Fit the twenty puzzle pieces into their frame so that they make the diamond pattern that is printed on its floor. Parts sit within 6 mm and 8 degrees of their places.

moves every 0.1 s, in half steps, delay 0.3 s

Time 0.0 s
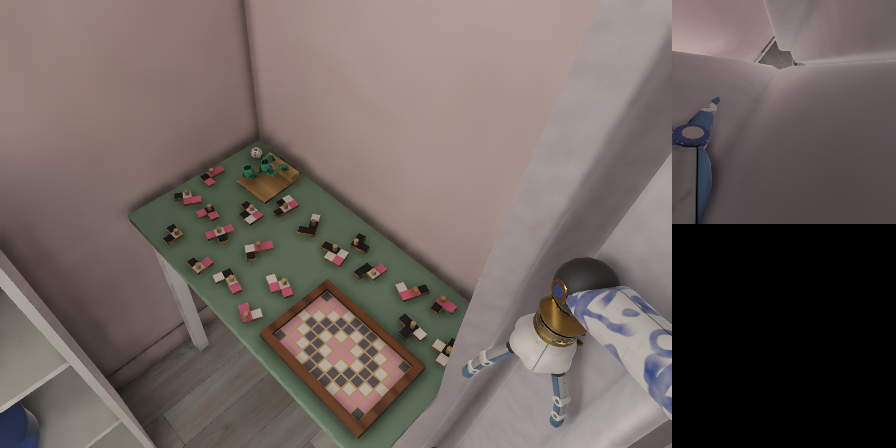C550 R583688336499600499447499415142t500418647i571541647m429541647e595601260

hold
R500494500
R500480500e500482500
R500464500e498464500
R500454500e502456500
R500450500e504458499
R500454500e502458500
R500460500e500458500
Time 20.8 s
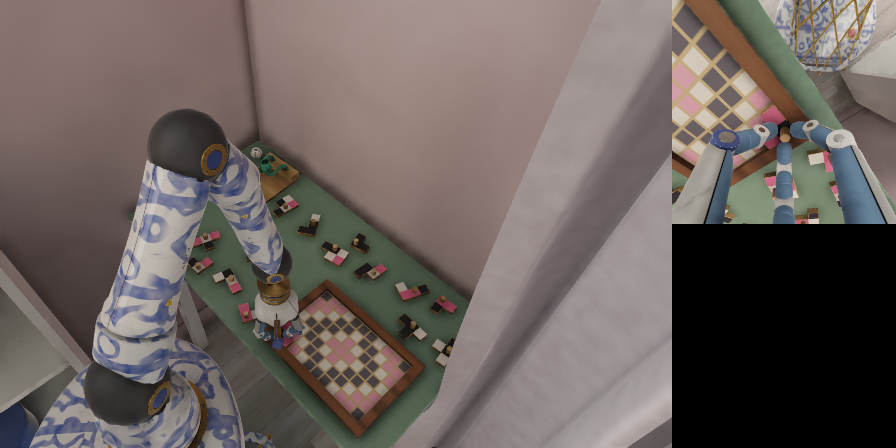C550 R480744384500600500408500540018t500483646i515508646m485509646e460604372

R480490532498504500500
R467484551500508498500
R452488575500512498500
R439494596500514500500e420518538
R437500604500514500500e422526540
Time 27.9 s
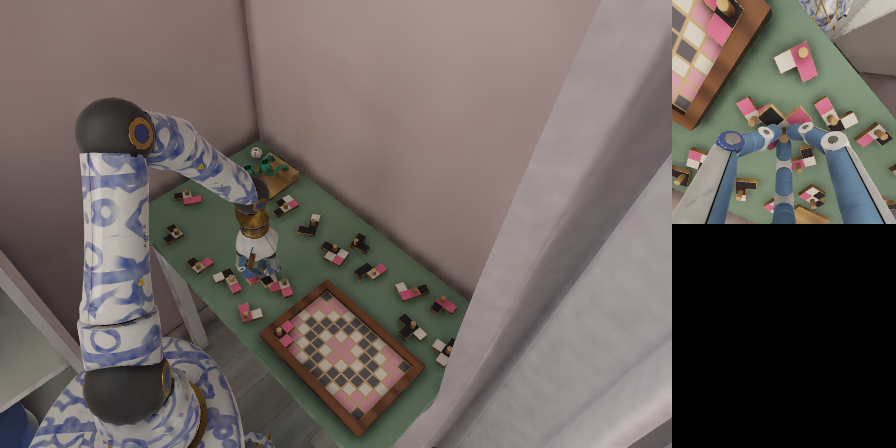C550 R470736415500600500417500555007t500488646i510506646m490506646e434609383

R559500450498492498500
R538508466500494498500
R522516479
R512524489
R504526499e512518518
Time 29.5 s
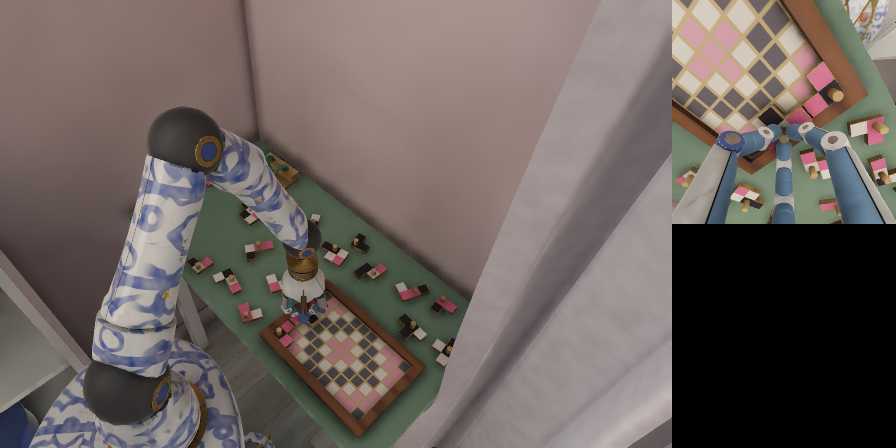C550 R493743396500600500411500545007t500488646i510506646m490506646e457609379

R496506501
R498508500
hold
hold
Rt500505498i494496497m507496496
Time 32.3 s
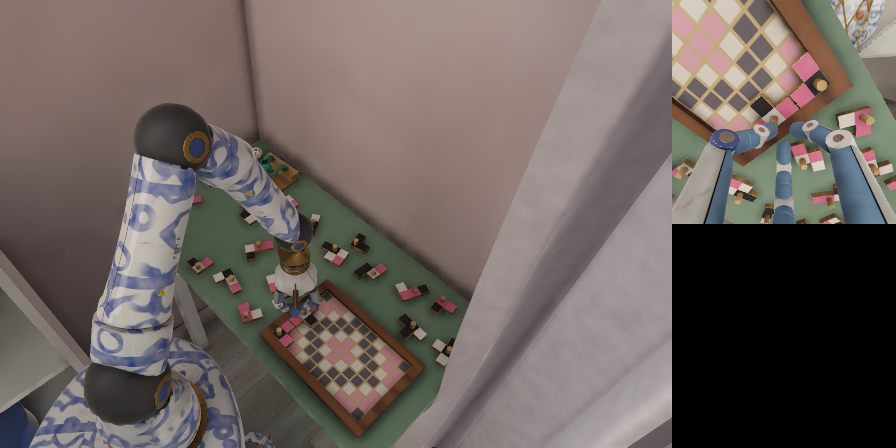C550 R487740399500600500411500546018t500483646i514508646m485508646e454607379

R388500553500498500500
R386500553
R388500553500498502500
R390500552
R392500552500498502500e429520500
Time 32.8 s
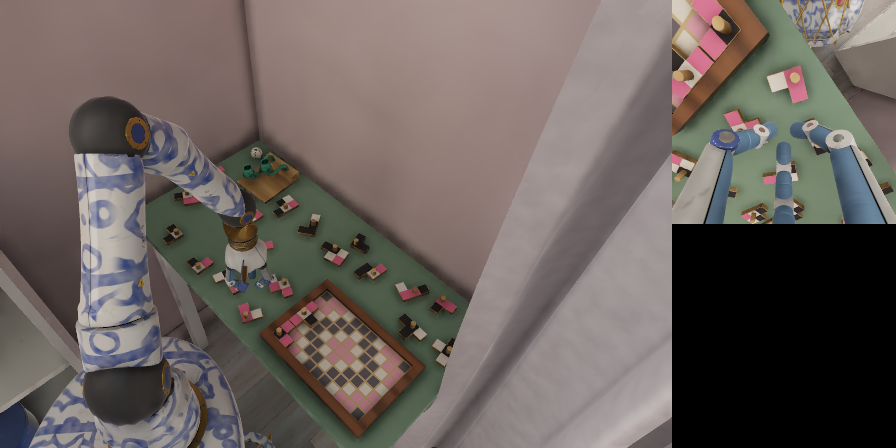C550 R459739412501600500410501544018t500483646i514508646m485508646e433607381

R407500545
R427500535
R453504521
R472512512
R487518507
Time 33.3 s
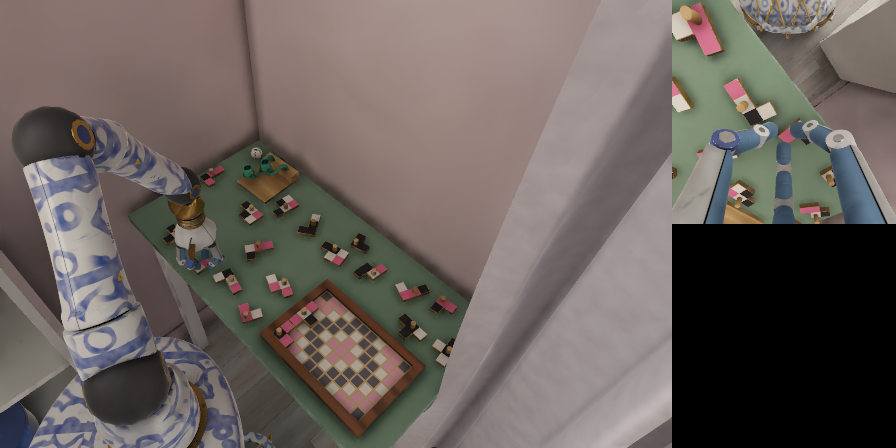C550 R432739425500600500410501543018t500483646i514508646m485508646e414611381

R496520503
R502512500
R502504500
hold
hold
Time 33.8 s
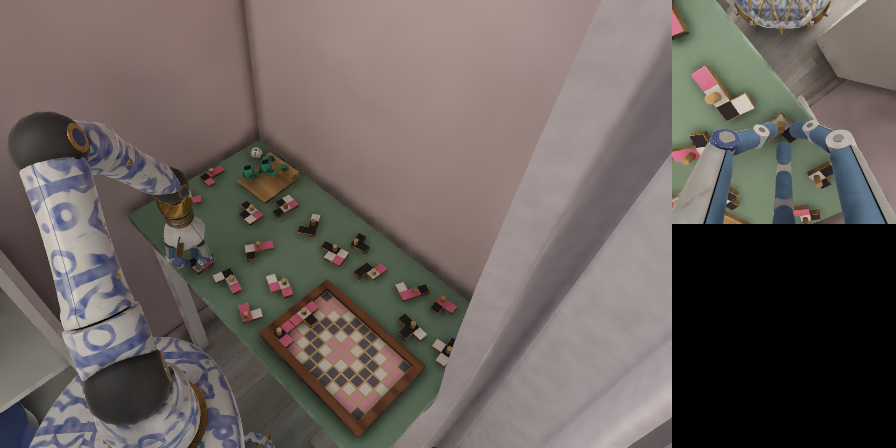C550 R426742428500600500410500543018t500483646i514508646m485508646e410615383

R500500500
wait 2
R505500503
R507500505
R505506503
R502512502
R500516500
R500520500
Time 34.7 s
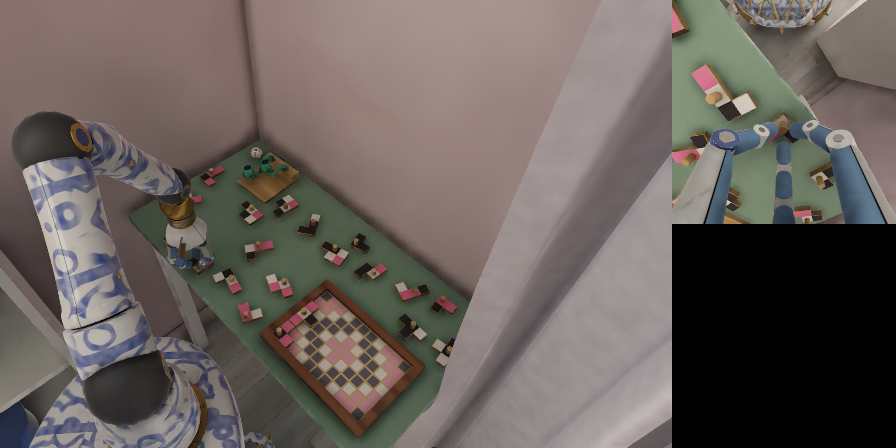C550 R427743429500600500410500543018t500483646i514508646m485508646e410615383

R502516500
R500508500t500502500i499499500m502499500
Rt500504500i497498500m504498500
hold
Rt500504500i496498500m504498500
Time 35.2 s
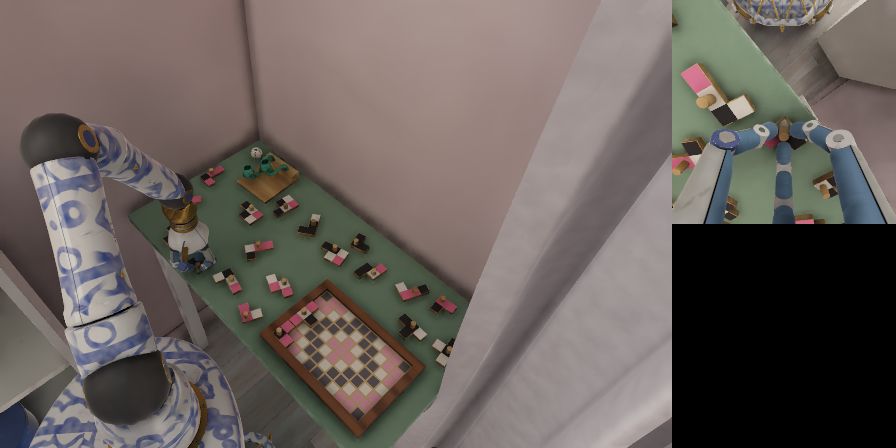C550 R427747429500600500410500543018t500483646i514508646m485508646e411618386

R502500500t500504500i496498500m504498500
Rt500504500m502499500
Rt500502499i497498498m504498498
Rt500504497i493495495m508495495
Rt500506496i490494493m511493493
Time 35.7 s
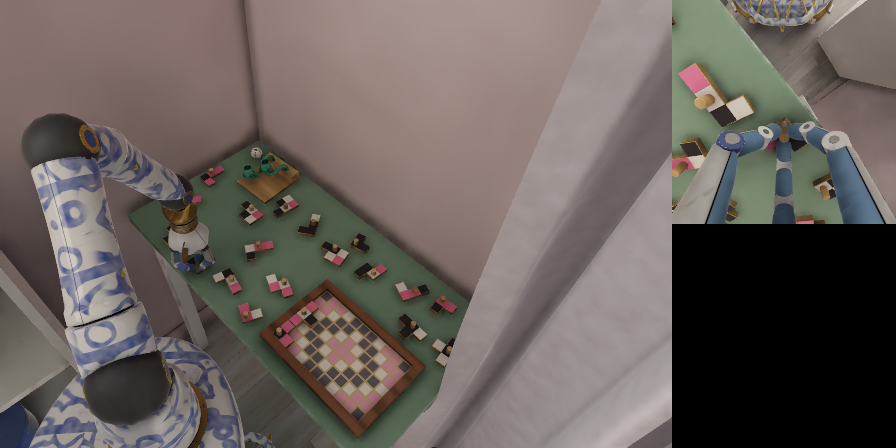C550 R427748429500600500410500543009t500488647i511507647m489507647e411618386

R500494500t500507496i490495494m510494494
R500486500i491496495
R502474498500504500500m509495495
R507462495500510500500e491478477
R518454488500522500500
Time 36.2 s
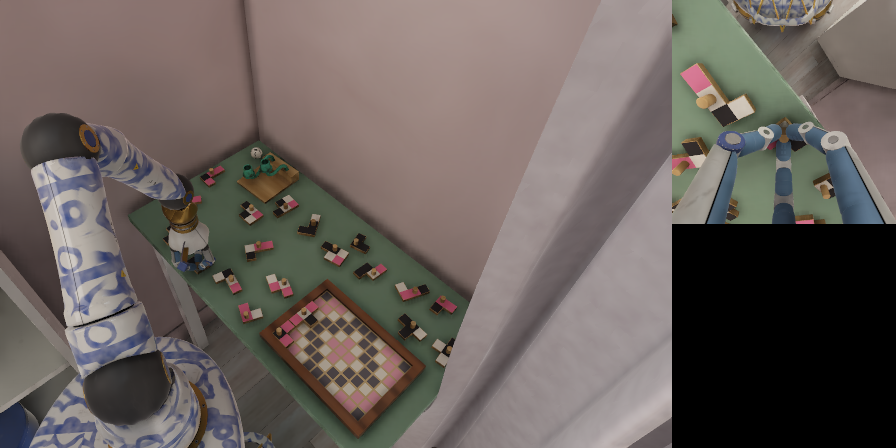C550 R427747429500600500410500543007t500488646i510505646m490505646e411618386

R529452484500538500500
R542470475500558500500
R553490467498574498500
R556500464498578498500
R558500464500580500500e502500502
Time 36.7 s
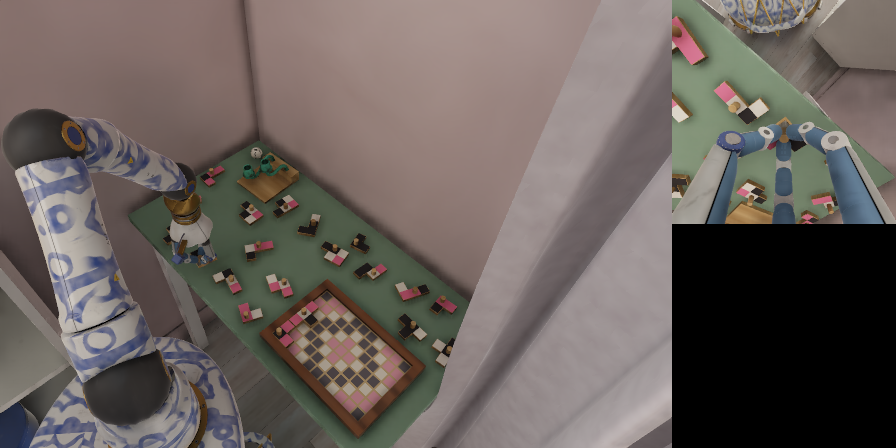C550 R432736426500600501422499562007t500489646i510506646m490505646e411612380

R558500464500580500500
R558500462500580498500
R558500464500578498500
R556498464500578500500
R556500464498578500500e511508512
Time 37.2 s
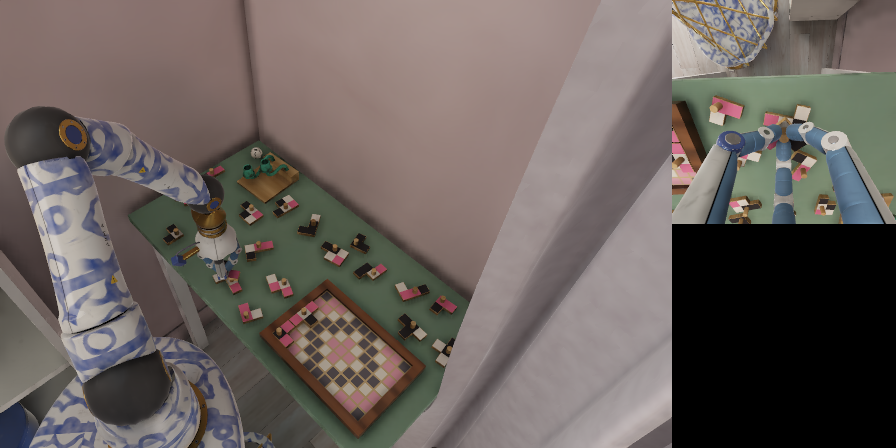C550 R447736416500600500486500599007t500489646i510506646m490505646e413610379

R558500462498578498500e509512515
R558500464500578498500e511512516
R558500462500580500500e516512517
R556500464500578500500e518514519
R556500464500578498500e520516518
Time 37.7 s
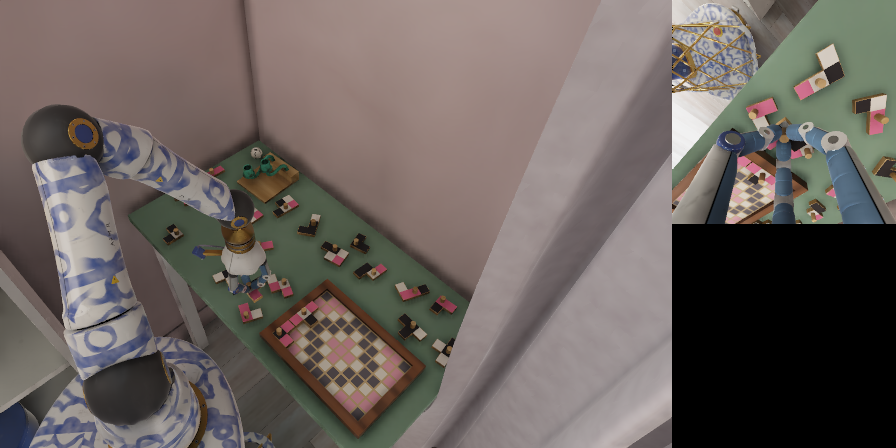C550 R461736407500600500550500586007t500489646i510506646m490505646e416611382

R558500462500580498500e522516520
R556500463500578498500e525518522
R556500464500580500500e529520523
R554500465500576500500e531522522
R549498470500566498500e526520517
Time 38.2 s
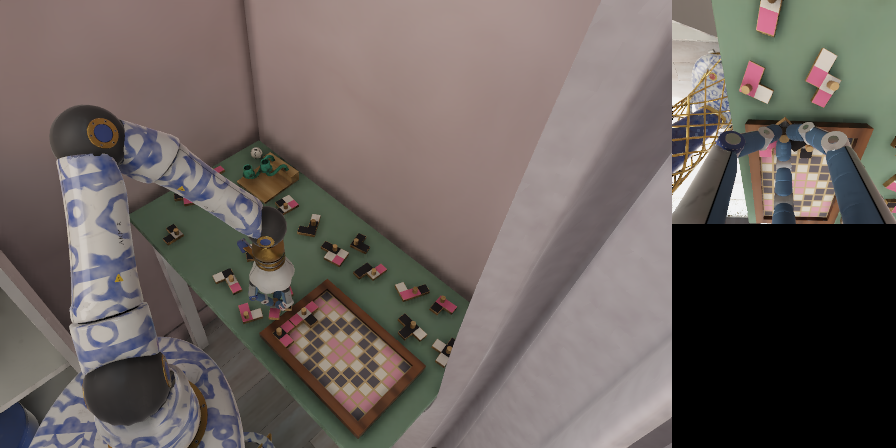C550 R479736396500600500598500521007t500489646i510506646m490505646e422615387

R538500476500552498500e521518514
R523508483500534500500e519516513
R515516491500520500500i492495496m510496495
R507524496500510500500
R502528498
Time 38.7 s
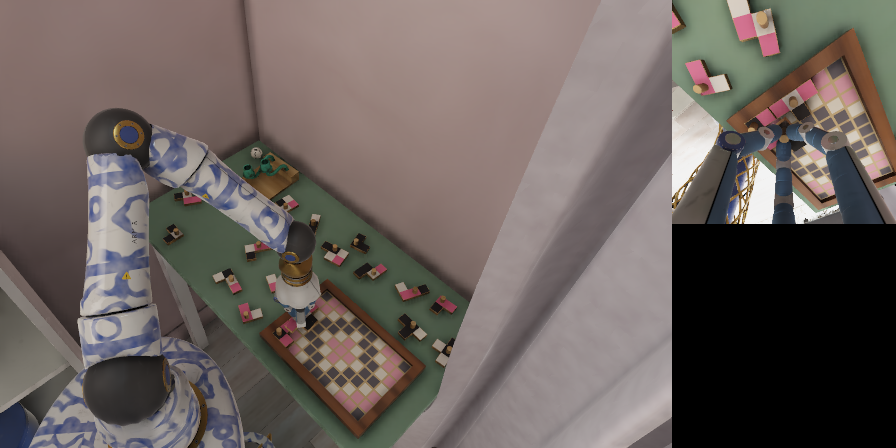C550 R491736388500600500592500461007t500489646i510506646m490505646e429620392

R500518500
R498506500
hold
hold
hold
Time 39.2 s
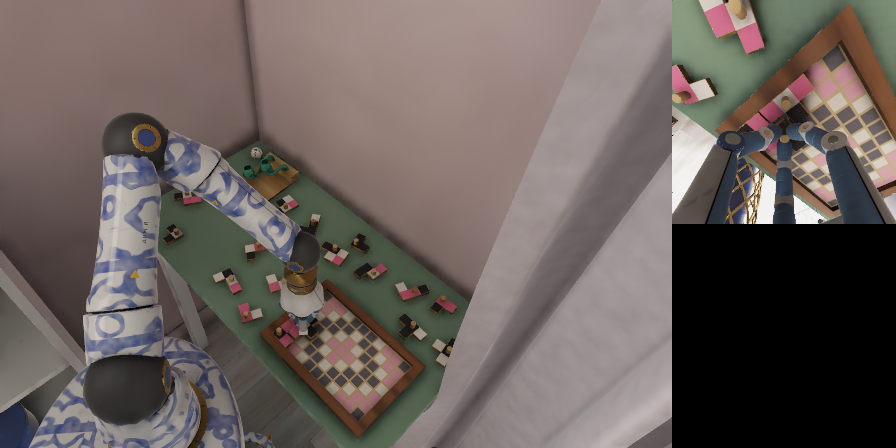C550 R492742388500600500589500455007t500489646i511506646m490506646e433624395

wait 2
R500502500500504500500
R500502502500508500500
R500506502t500506497i490496495m509494495
R500508502
R500508502
R500508502
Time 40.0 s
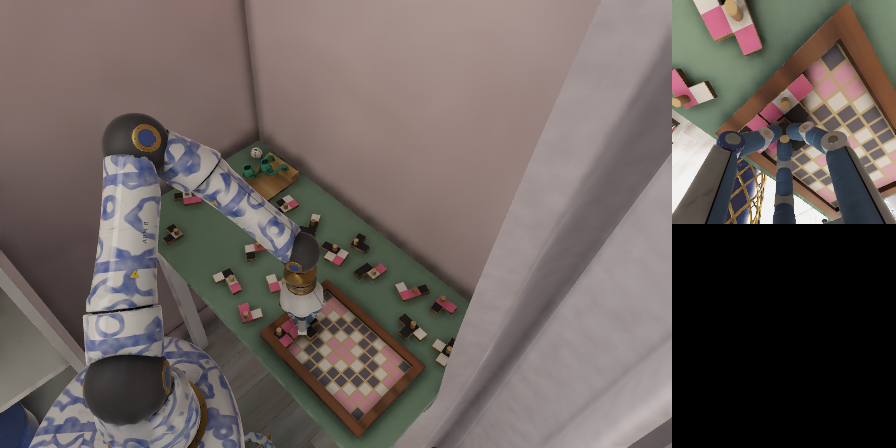C550 R492742388500600500588500452007t500489646i511506646m490506646e433625395

R500508502
R500506500
hold
R498500500
hold
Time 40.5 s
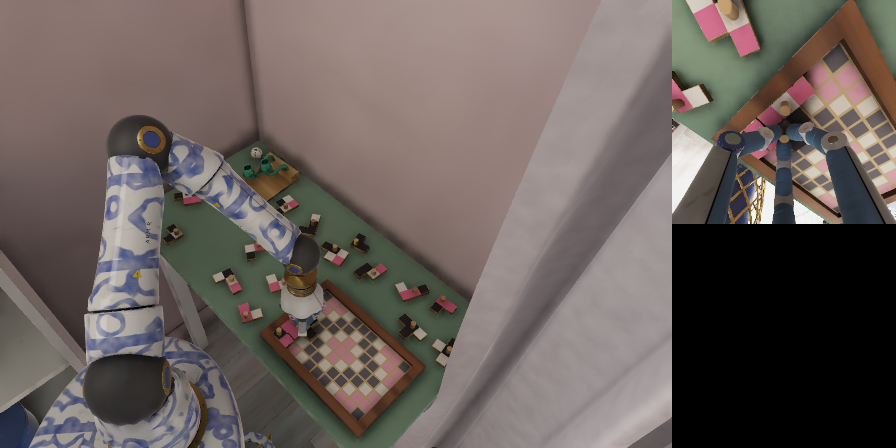C550 R492745388500600500588500452007t500489646i510506646m490506646e434626396

R500500500
hold
R500500500500496500500
R500500500500492500500
R500500500500494500500
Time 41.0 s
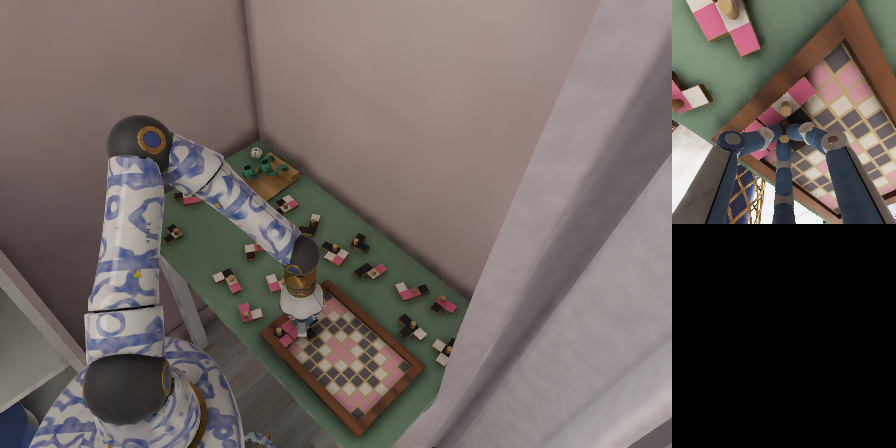C550 R492745388500600500588500452007t500489646i510506646m490506646e434626397

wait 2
Rt500503499i496497498m505498498
Rt500499500i500499500m501500500
Ri501500500m499500500
Rt500498500i501501500m499501500
Rt500498500i502501500m498501500
Rt500497500i502502500m498501500
Rt500498500
Rm498502500
